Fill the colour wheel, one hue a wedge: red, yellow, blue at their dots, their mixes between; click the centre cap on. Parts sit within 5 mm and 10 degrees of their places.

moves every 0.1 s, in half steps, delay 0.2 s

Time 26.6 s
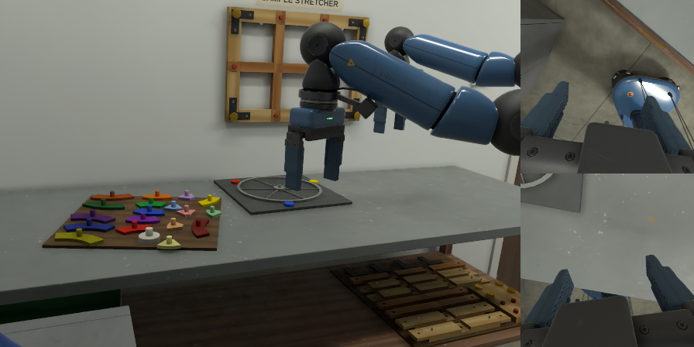C515 R595548559500600500572500570094e660502514 L529555444500600500572500570094e601521416

hold
R499500496502498503500 L504498502501500502500
R499498488506496505500 L509496509506500505500
R498498474509490509500 L516494515509500509500
R498498460511484512500 L524492522511500512500
R497498448512480513500 L531490529514500512500
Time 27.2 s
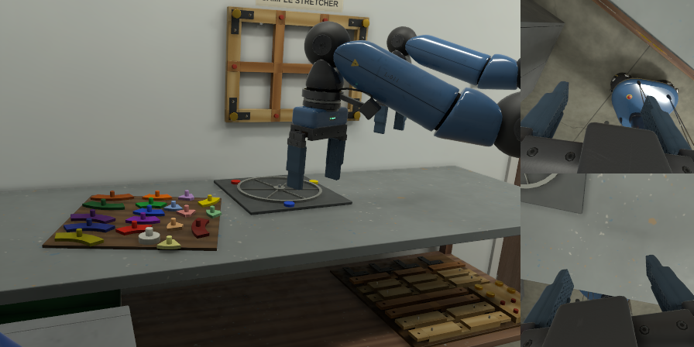C515 R594548556496600504569500572094e662505511 L531554446496600504572500570094e604522416

R496496441511478515500 L538488535514500512500
R495498439508478511500 L538488535511500512500
R496498436506476508500 L539488533508500507500
R496498436504476505500 L539488533505500504500
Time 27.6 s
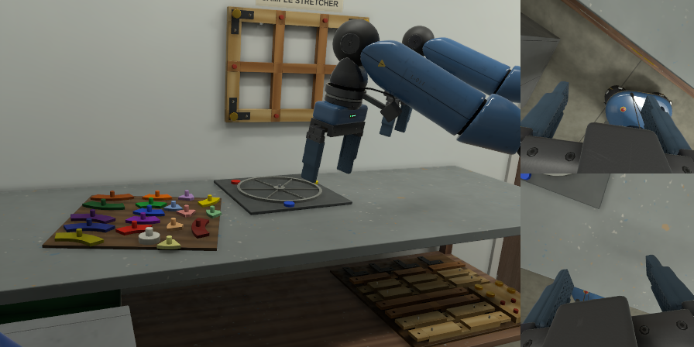C515 R593547544485598510557500582094e669514502 L539552453487598513572500570094e613525414

R497500435501478502500 L540488535
R497500435500478500500 L540488535
R497498435498476501500 L541490532
R500498438497478500500 L538490529
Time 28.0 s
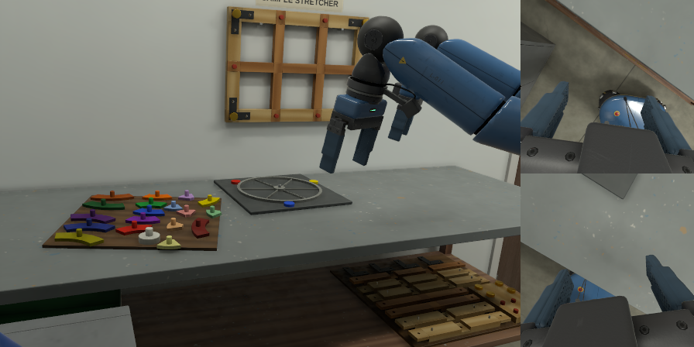C515 R593547529481598509541499591094e673517495 L548549460485598515572500570094e618526414

R499498444499480498500 L536490529
R500498456500484500500 L528492522
R500500470500488500500 L518494514
R498500484 L509496509
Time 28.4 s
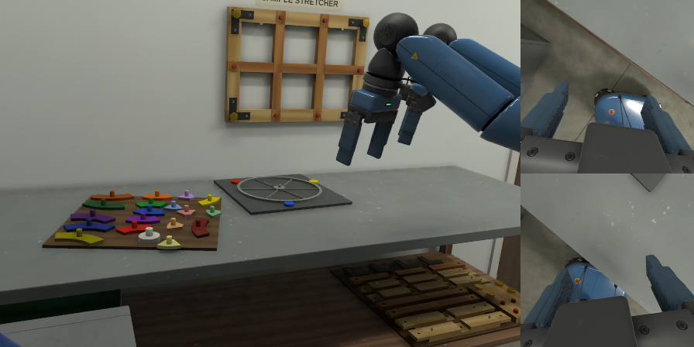C515 R592547518480598506528500596094e674519492 L555547466485598515572500570094e620526414

R498500494
L501500502
hold
hold
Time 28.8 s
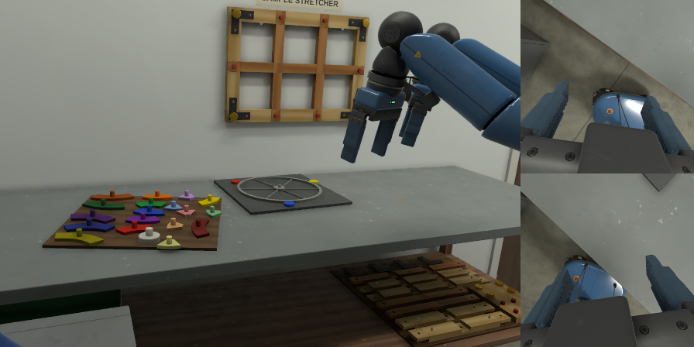C515 R592547515480598505525500597094e675519490 L556547467485598515572500570094e621527415

B500502499
B501506497
B502513495
B503520492
B504526490
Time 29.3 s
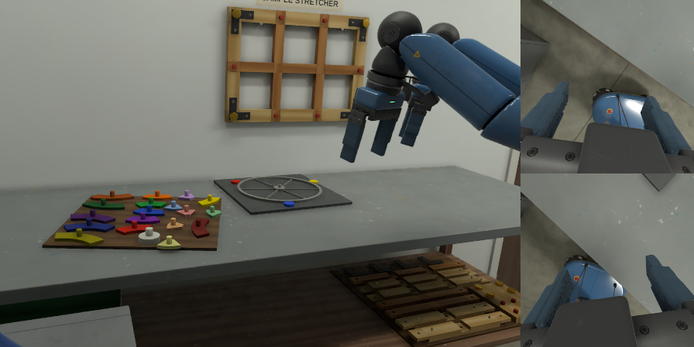C515 R591547515480598505525500597094e673519489 L555547467485598515572500569094e618527414

B506532487
B507537485
B507542483
B508546481
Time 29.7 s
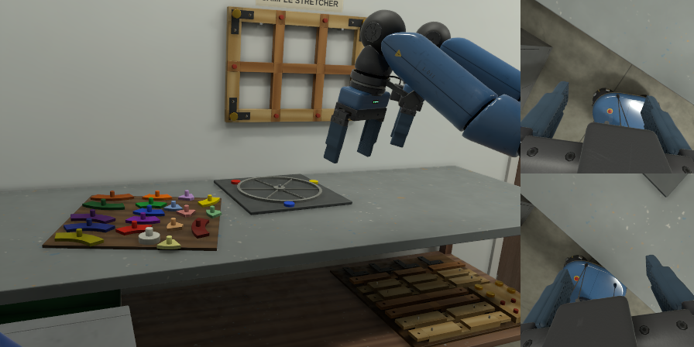C515 R584547511480598506528500596094e667519484 L547547465486598516575500567094e611527410

B509550479
B510554477
B510558476
B510560475
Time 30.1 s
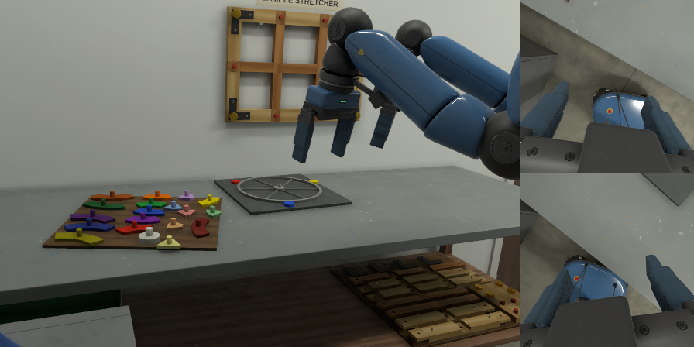C515 R570547505481598507535500594094e649519471 L529547461487598516579500561094e587527402

B511562475
B512563474
B512564474
B511564474
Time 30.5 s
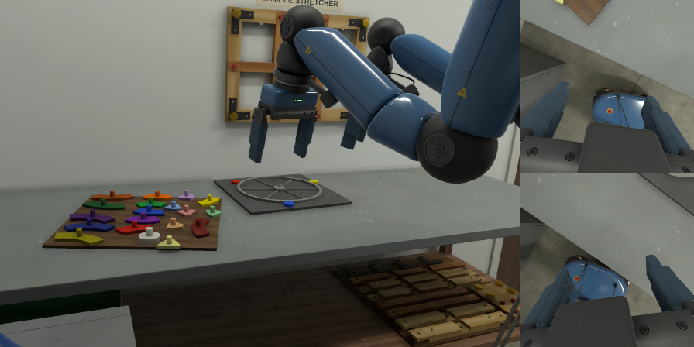C515 R555547499481598509541500591094e635519461 L512547458488598517583500556094e569527396

B511563474
B511561474
B511560475
B510558476
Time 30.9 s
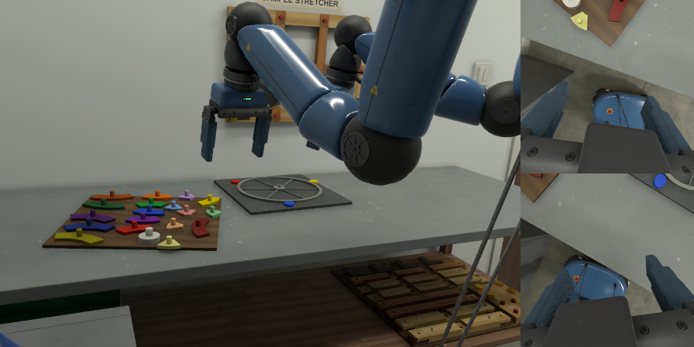C515 R535547494482598510549500587094e609519448 L488547457490598518588500548094e537527389

B509554478
B509550479
B508546481
B507541483
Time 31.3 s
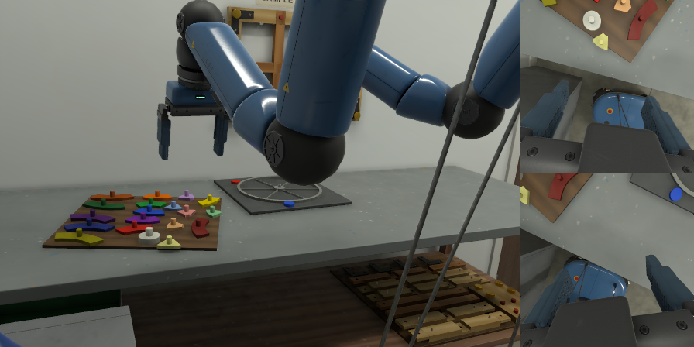C515 R520547491483598512555500583094e590519440 L470547457491598519591500542094e514527387

B506536485
B505531487
B504525489
B503519492
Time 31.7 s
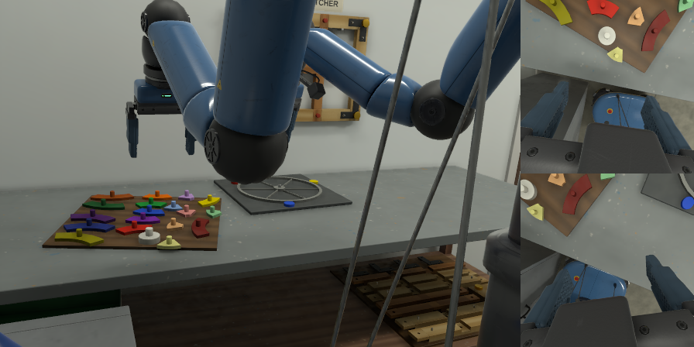C515 R509547489484598512559500581094e577519435 L458547458492598519593500538094e498527386

B502513495
B501507498
hold
hold
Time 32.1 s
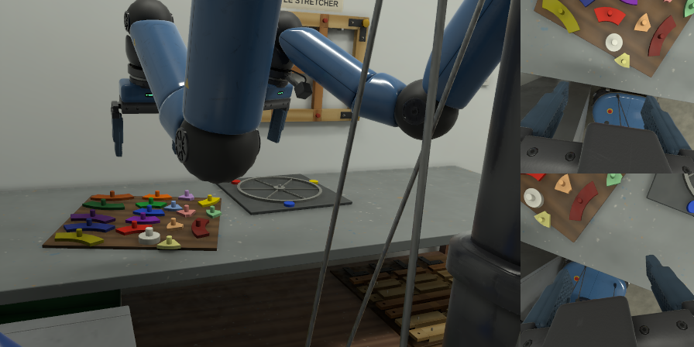C515 R505547489484598513561500580094e572519434 L453547459493598520593500536094e492527385

hold
hold
hold
hold
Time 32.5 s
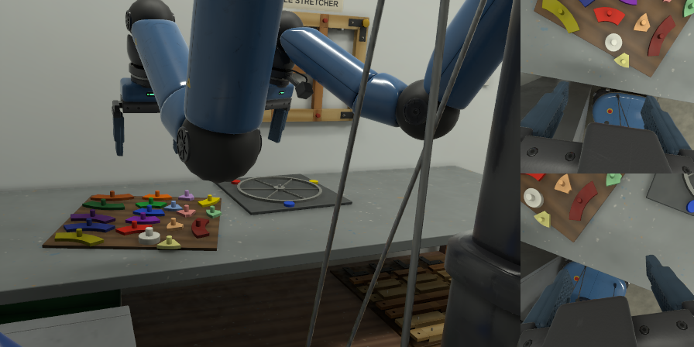C515 R506547489484598513561500580094e572519434 L454547459492598520593500536094e493527385

R498504499 L498504499
R500512500e500514500 L500512500e500514500
R503526499e500528500 L503524499e499528502
R502538501e500538500 L502536501e500538500
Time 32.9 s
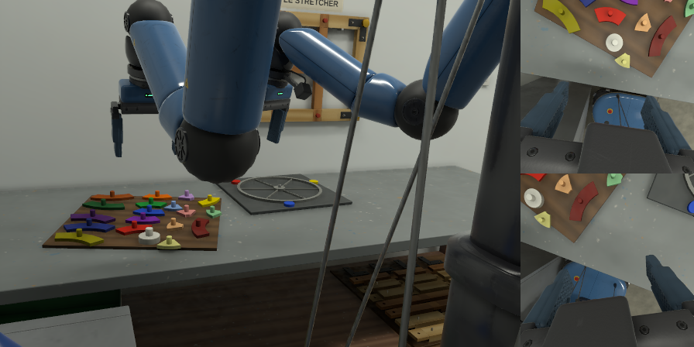C515 R505548489484598513561500580094e572520433 L454548459492598520593500536094e492528385

R500546500e501540498 L500548500e502540497
R500550500e504542498 L500552500e503542495
R500544500e501542498 L500544500e501540498
R500538500e500540500 L500538500e500540500
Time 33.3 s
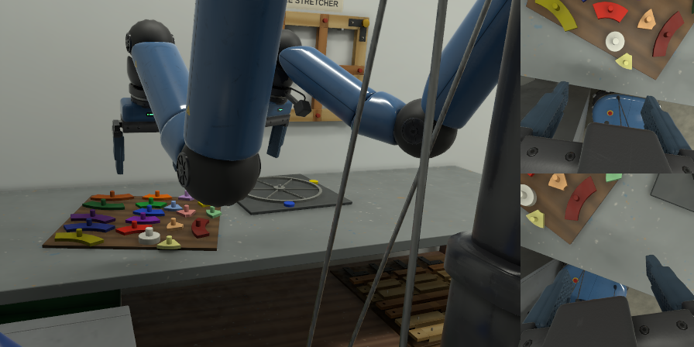C515 R506557489484598513561500580094e572527433 L454557459492598519593500536094e493534385

R501538498e500540500 L500538500e500540500
R501540498e500540500 L501540498e500540500
R500540500e500540500 L501540498e500540500
R500538500e500540500 L500538500e500540500
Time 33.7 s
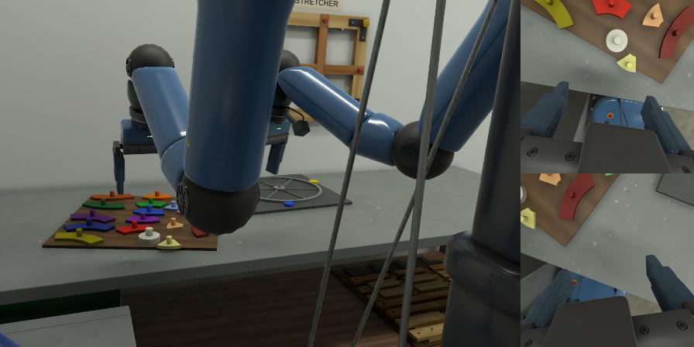C515 R506567489484598513561500580094e572538433 L454567459492598520593500536094e493545385

R500536500e500540500 L500536500e499540502
R500538500e500540500 L500538500e499540502
R500538500e499540502 L500538500e499540502
R500540500e500540500 L500538500e500540500
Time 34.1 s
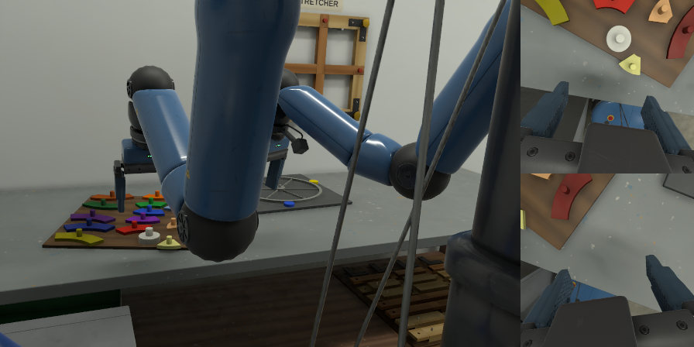C515 R506575489484598513561500580094e572544433 L454575459492598520593500536094e493552385

R500536500e500540500 L500536500e499540502
R501526498e496538502 L500528500e497540505
R500512500e496524502 L500514500e497524505
L500502500
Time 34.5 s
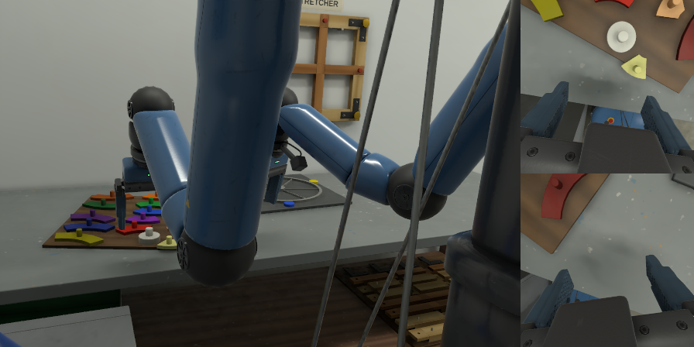C515 R506583489484598513561500580094e572553433 L454583459492598519593500536094e493561385

R500500500
hold
hold
R499500502500500500460 L500500500500502500460
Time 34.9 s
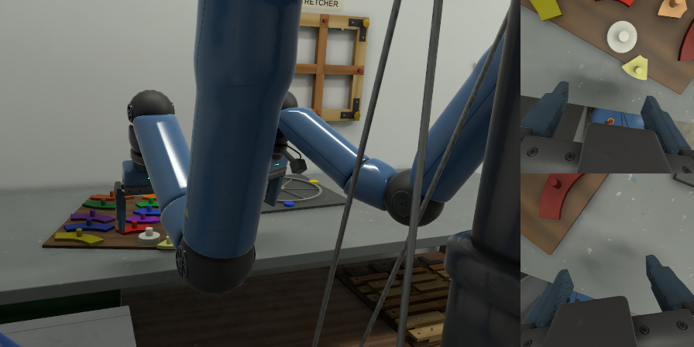C515 R506584489484598513561500580094e572556434 L454584459492598520593500536094e492564385

R490500508502500504460 L504502505500508500460
R476500516505500508460 L507502511500516500460
R459500529508502510500 L511502521500526500500
R445500542509502512460 L516502528500530500460
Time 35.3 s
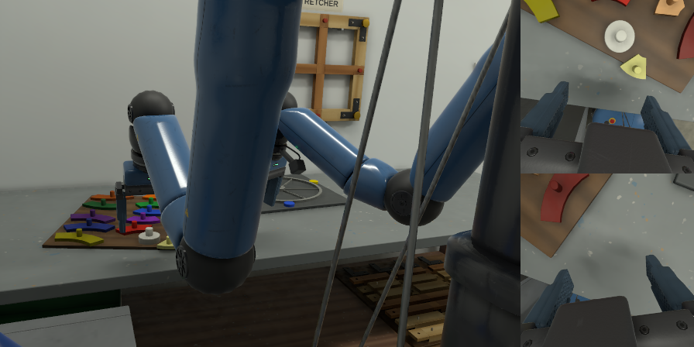C515 R504584490482597514561500580094e571556434 L454584460493598520595500532094e492564386

R434502549511502513460 L517504534500532500460
R426500554511502513465 L520504537500534500465
R424500557511502513500 L521502536500534500500
R424500557511502513500 L518502529500532500500
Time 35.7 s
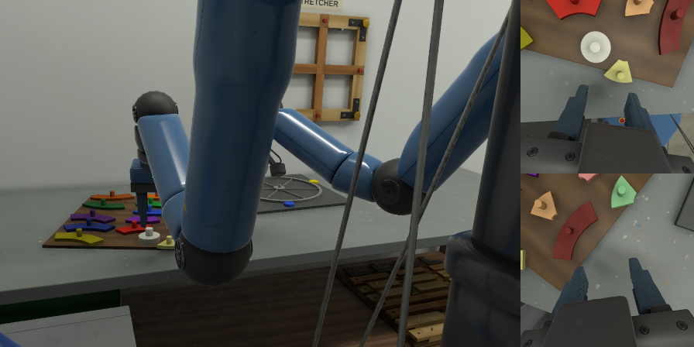C515 R491584500474594521562500579054e566553438 L458585466498598521600500509041e491563389

R425500555511502513500 L513502522500528500500
R425498555512502514500 L508502514500520500500
R431498552512502514500 L503500507501510498500
R440498546511500513500 L502498501501504498500
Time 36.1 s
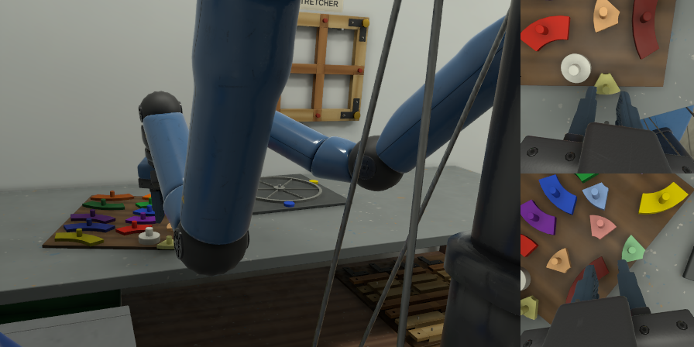C515 R472585514464589529563500578028e555542446 L461586472503598520599500485028e490561394

R454498533509500512500
R471498522507502509500
R488498509504500505500
R496496502
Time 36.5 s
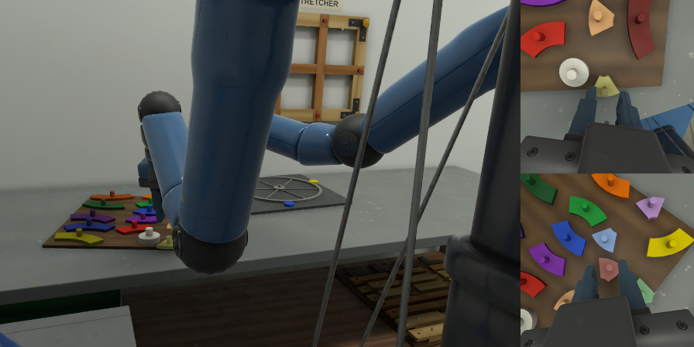C515 R462585521458584535564500577028e549535450 L461585473504598521599500483028e490561394

hold
L500500500
R500502500 L500504500
R500516500 L499514502
R500528500500502500500 L497528501499500502500
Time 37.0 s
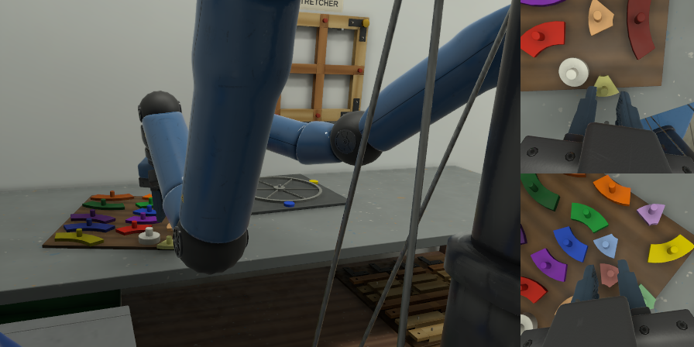C515 R462584522457583535563500577028e549535450 L461585473504598521599500483028e490561394

R500538500 L497538501
R500540500 L500540500
R501536498 L500534500
R501526498 L500526500
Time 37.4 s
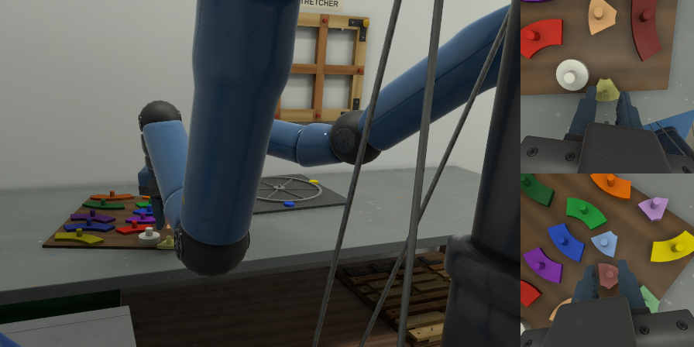C515 R462591522457583536564500577028e549534451 L461592473503598520599500483028e491562392

hold
R502502501 L501502498
hold
R500500500499500502472 L500500500500500500472
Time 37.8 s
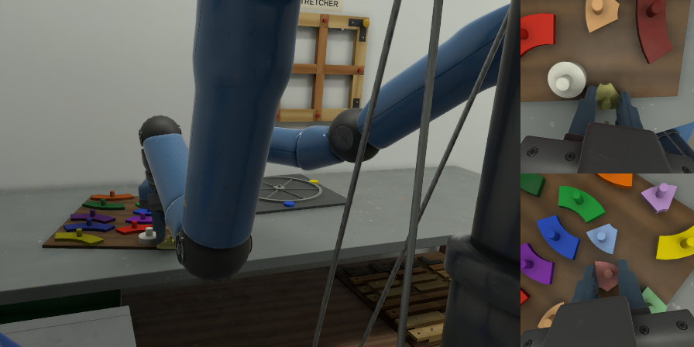C515 R462596522457583536564500577028e548534451 L461597473503598520599500483028e491562391

hold
R500500500500500500500
hold
hold
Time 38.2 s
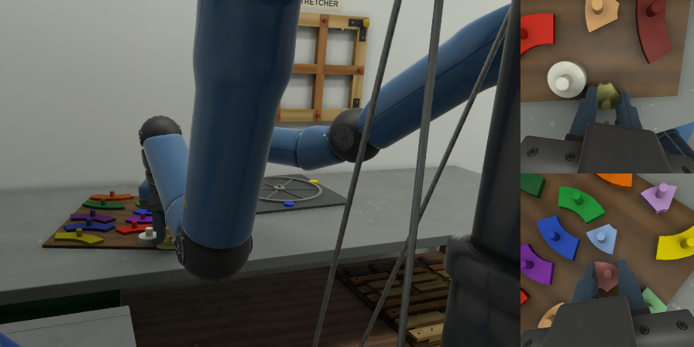C515 R462596522457583535564501577028e548534451 L461597473503598520599500483019e491562391

hold
R501496498 L500496500
R500484500 L500484500
R500472500 L500470500
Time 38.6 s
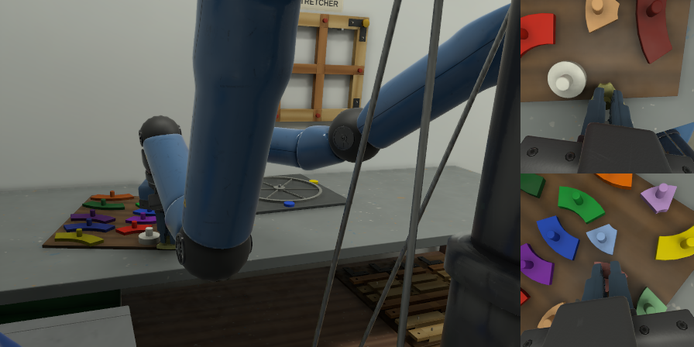C515 R462596522457583536564500577010e549534451 L461597473503598520599500483010e491562392

R500462500 L500462500
R501458498500498500500 L500458500
R504464498500490500500 L492464509
R506474494500480500500 L482474522500498500500
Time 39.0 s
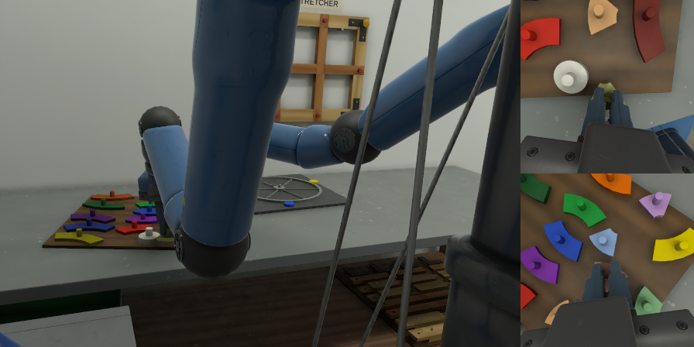C515 R462590522457583536564500577010e549535451 L461591473503598520599500483010e490562393

R511486493500472500500 L468486542500490500500
R515496490500466500500 L453496558500480500500
R519500488500462500500 L443500571500472500500
R522500487500462500500 L438500577502466501500
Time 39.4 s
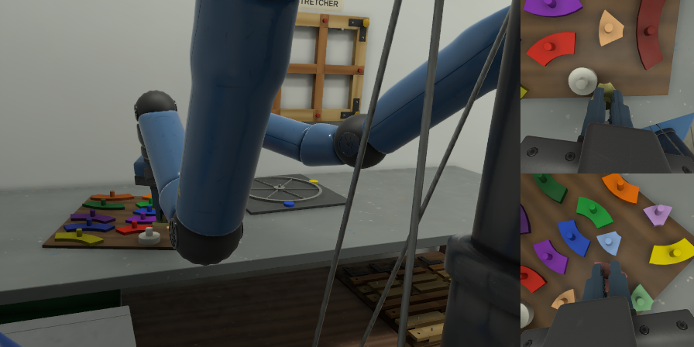C515 R464584520451583528550500587010e553537451 L456585480502598520599500489010e485558403

R522500487500462500500 L437498579502462501500
R523500486500462500500 L436498576502462501500
R523500486500462500500 L441498572502462501500
R524500487500462500500 L448498564502462501500
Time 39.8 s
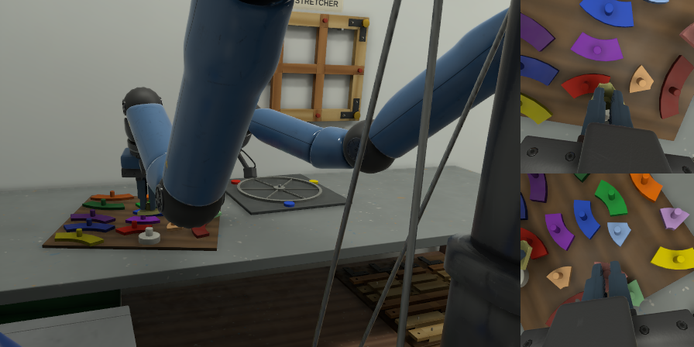C515 R468584518445583513523500597010e557539453 L442586496497598520599500514010e477548417

R523498486500462500500 L461498546501462503500
R520498486500464500500 L475498530502462501500
R516500489498468499500 L487500513500462500500
R511500493498476499500 L496500502500462500500
